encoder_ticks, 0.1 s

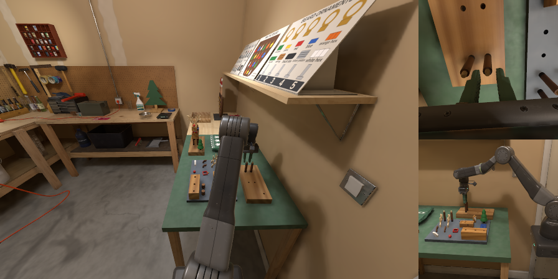R joints 18 55 48 0 76 -16, 673 -267 134, 0 0 -100, 4 100 0, 24. Torso joints 483. Base. Camera -76 -3 693, 88 -2 -47, -2 -100 0
2251,2674,2598,2044,2918,1869,24,483,0,0,2048

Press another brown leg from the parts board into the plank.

2232,2654,2550,2045,2988,1882,24,483,0,0,2048
